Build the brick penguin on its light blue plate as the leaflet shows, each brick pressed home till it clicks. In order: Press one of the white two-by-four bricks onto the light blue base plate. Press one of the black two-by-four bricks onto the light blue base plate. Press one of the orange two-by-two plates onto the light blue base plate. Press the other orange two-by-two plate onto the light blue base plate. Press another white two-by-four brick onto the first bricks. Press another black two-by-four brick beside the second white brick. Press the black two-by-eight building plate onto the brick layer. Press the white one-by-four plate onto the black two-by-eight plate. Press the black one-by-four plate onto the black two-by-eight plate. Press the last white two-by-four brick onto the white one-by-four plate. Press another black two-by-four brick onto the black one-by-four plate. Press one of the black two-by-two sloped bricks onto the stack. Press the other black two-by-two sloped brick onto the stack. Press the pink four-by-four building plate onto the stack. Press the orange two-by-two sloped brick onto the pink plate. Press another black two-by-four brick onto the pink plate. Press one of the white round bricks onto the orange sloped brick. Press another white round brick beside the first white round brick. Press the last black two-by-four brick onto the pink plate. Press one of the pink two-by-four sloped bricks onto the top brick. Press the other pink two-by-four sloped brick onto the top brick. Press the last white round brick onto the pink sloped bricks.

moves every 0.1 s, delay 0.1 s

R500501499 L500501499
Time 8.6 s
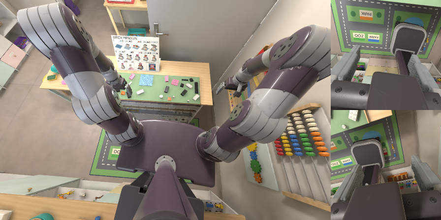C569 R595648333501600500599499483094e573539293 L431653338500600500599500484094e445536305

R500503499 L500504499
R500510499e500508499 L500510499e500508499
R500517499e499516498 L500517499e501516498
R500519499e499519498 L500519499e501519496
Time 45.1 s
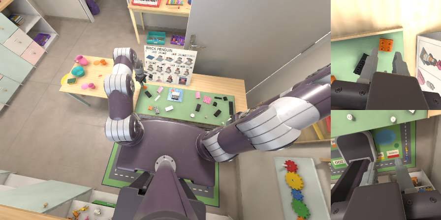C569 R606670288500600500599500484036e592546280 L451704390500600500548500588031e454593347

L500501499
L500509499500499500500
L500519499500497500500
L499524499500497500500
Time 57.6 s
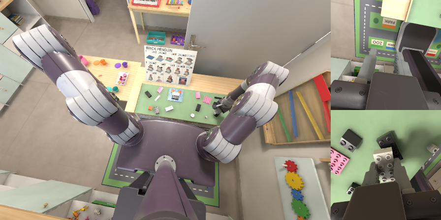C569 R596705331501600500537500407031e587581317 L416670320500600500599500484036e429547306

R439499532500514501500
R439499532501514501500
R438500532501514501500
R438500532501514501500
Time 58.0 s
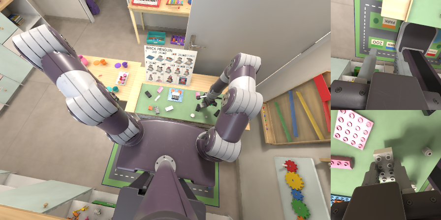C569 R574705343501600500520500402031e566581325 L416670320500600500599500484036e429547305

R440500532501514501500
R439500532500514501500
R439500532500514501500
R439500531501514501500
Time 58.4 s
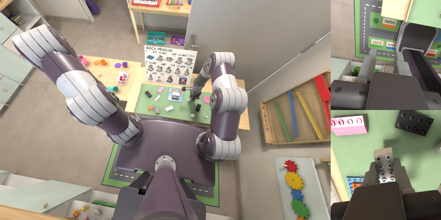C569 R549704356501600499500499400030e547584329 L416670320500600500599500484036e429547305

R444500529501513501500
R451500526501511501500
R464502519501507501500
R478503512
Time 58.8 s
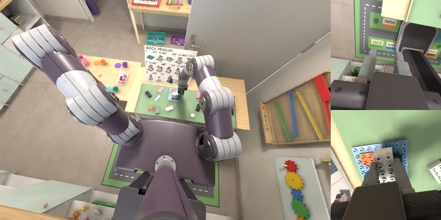C569 R527704368501600500482500402030e535590329 L416670320500600500599500484036e429547305

R490503506
hold
hold
hold
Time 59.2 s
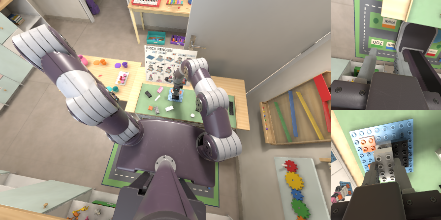C569 R524705370500600500482500402030e533592329 L416670320500600500599500484036e429547305

R500500499
R500501499
R501504499
R503508498
R502509498
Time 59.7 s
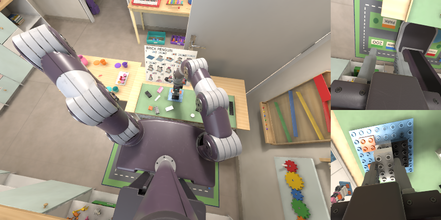C569 R524706370500600500482500402030e533593330 L416670320500600500599500484036e429547305

R500509498
R500506499
R501504498
R503503499
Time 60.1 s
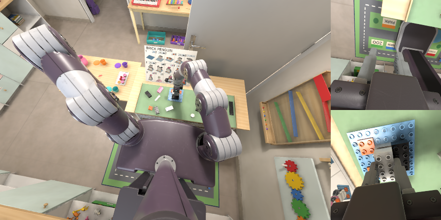C569 R524708370500600501482501402030e533595330 L416670320500600500599500484036e429547306

hold
R502503500
R500502500
R500502499
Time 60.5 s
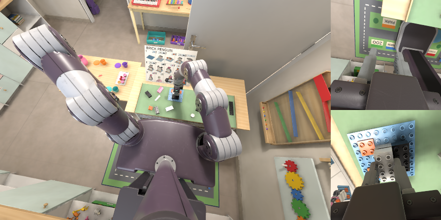C569 R524708370500600500482500402030e533595330 L416670320500600500599500484036e429547306

R499502498
R500506497500500500500
R501510497499500500500
R502515496
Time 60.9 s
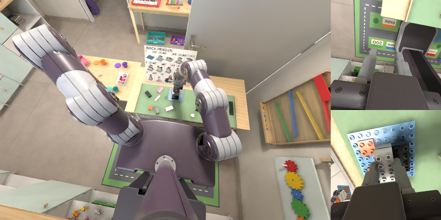C569 R524708370500600500482500402030e533595330 L416670320500600500599500484036e429547306

R502518496
R502516496498500500500
R502515496
R501509497499500500500
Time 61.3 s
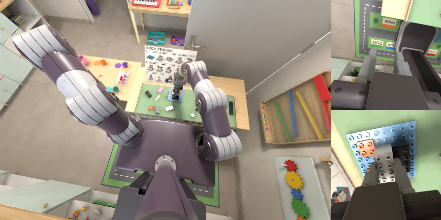C569 R524709371500600500482500402031e534597332 L416671321500600500599500484036e429547307

R501504498500500500500
R501503499
hold
hold
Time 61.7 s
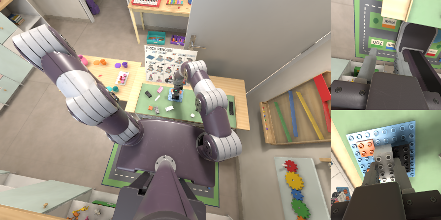C569 R524709370500600500482500402030e533596330 L416670320500600500599500484036e429547306

hold
R501501499
hold
hold
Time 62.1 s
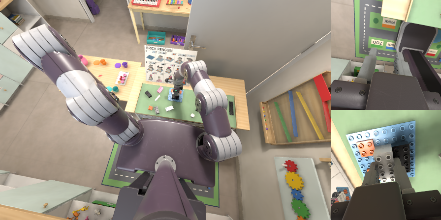C569 R524709370500600500482500402030e533596330 L416670320500600500599500484036e429547305

hold
R501501499500500500511
hold
R500500500
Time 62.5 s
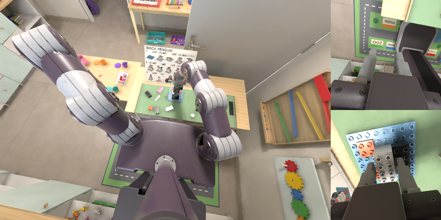C569 R524709370500600500482500402041e533596330 L416670320500600500599500484036e429547305

R500492499
R499483497501499500500
R485483484501494500500
R466491468500488500540
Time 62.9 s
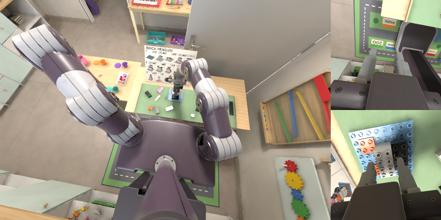C569 R521704368500600501485501401041e531590328 L416670320500600500599500484036e429547305

R454497457499484500500
R450501453499483500500
R450503452500483500500
R450504452500482500500
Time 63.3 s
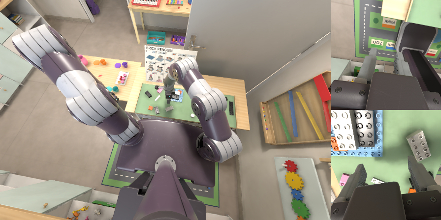C569 R502703350501600501508501400081e516585320 L416670320500600500599500484036e429547305

R454503457499483501500
R458503461499486501500
R469502471499491501500
R479502479
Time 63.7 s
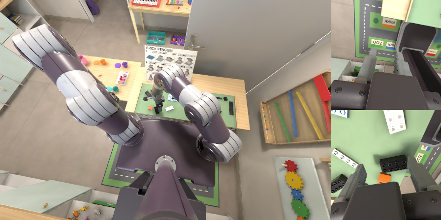C569 R484704335501600501528500404081e504584311 L416670320500600500599500484036e430547306

R490501489
hold
R500501499
hold
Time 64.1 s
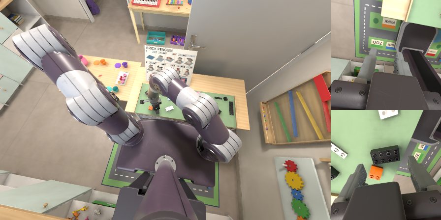C569 R481704332500600500529500404081e502584309 L416670320500600500599500484036e429547306

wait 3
R501501499
hold
hold
R501510499
R501519500
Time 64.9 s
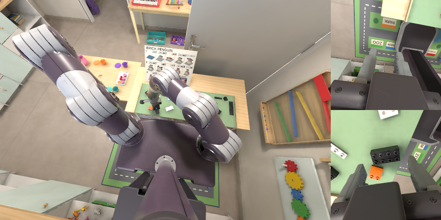C569 R481705332500600500529500404081e501586310 L416670320500600500599500484036e429547306

R501523500
R501522500
R501516499
R500509499
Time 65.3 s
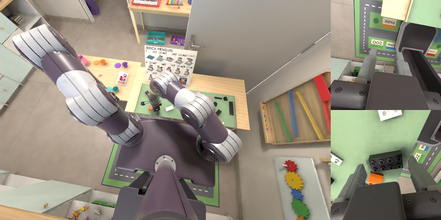C569 R482714332500600500529500404081e501594311 L416670320500600500599500484036e429547305

R500505499
hold
hold
R501500499501500500460
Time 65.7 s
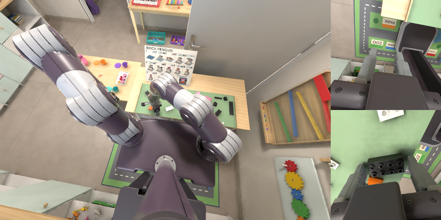C569 R481715332500600500529500404081e501595311 L416670320500600500599500484036e429547306

R501500499500500500460
R501500499500500500460
R501501500500500500490
R501501499500500500490
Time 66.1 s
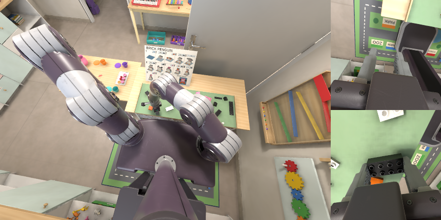C569 R482715332500600500529500404063e501595311 L416670320500600500599500484036e429547306

R500501499500501500490
hold
hold
hold
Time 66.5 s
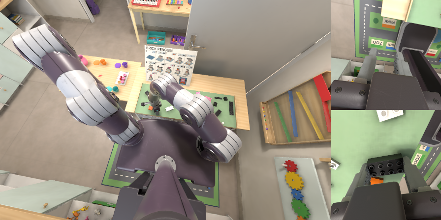C569 R481715332500600500528500404063e500595311 L416670320500600500599500484036e429547306

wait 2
R502493500501495500500
R505485502500489500500
R514478508500482500500
R525477516500476500500
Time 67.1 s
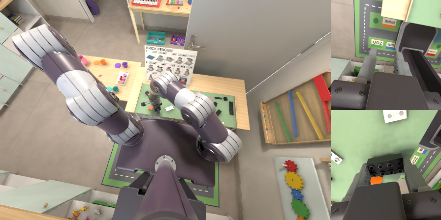C569 R484709334500600500542500409062e503589312 L416670320500600500599500484036e430547306

R534482522500472500500
R540489526500470500500
R542494528500470500500
R542495528500470499500
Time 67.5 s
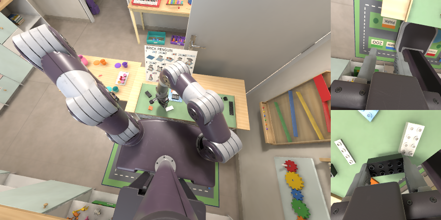C569 R501703346499600500579501438062e514584318 L416670320500600500599500484036e429547305

R542495528500469499500
R541495528500470499500
R538496525500473500500
R532497521501479500500
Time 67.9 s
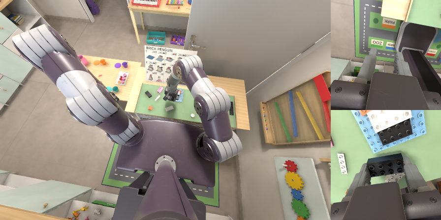C569 R515701356499600500596500471062e527583324 L416670320500600500599500484036e429547305

R524500515501487499500
R516502510
R508502505
hold
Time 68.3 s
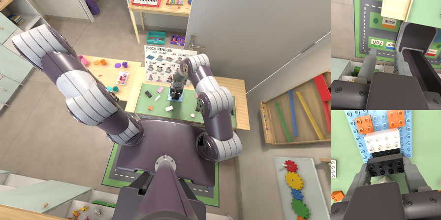C569 R523701361500600500598500482062e532584326 L416670320500600500599500484036e429547305

R501500499
hold
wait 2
R500504500
R500508500
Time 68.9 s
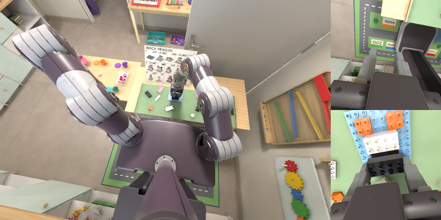C569 R523701361501600500598500482062e532585327 L416670320500600500599500484036e429547305

R500513500
R500516500
R501515500
R502510500
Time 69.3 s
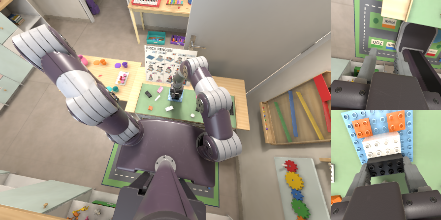C569 R523707361501600500598499482062e531590328 L416670320500600500599500484036e429547305

R503506500
R502503500
R501502500
R499502500500500500500
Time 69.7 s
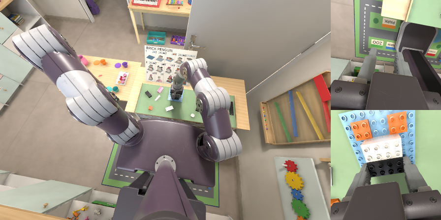C569 R523708362500600500598500482062e532591328 L416670320500600500599500484036e429547306

hold
hold
R500506499
R501510498500500500500
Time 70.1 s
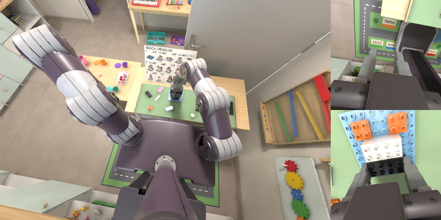C569 R522708362500600500598500482062e531591328 L416670320500600500599500484036e429547306

R501514497499500500500
R502518496
R502516496
R502514496
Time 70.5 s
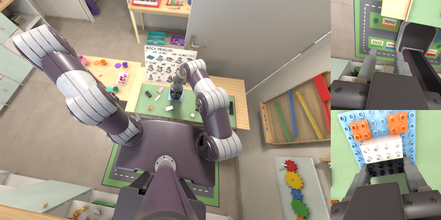C569 R523709363500600500598500482063e532593329 L416671321500600500599500484036e429547307

R501508497
R501503499
R501501499500500500500
hold
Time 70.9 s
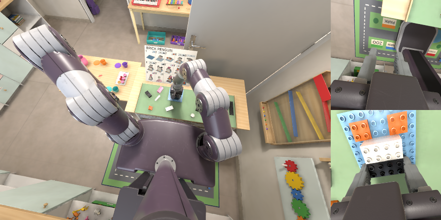C569 R523709362500600500598500482062e531592328 L416670320500600500599500484036e429547305

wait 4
R501502499
hold
hold
R501501499
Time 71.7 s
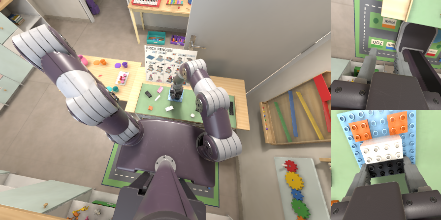C569 R523709362500600500598500482062e532592328 L416670320500600500599500484036e429547305

hold
hold
hold
R501501499500500500511
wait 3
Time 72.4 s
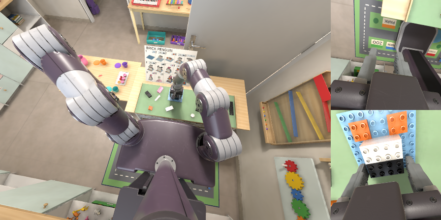C569 R523709362500600500598500482073e531592328 L416670320500600500599500484036e429547305

R500497499
R500488499
R503476499
R507461498
R518459495500500500460
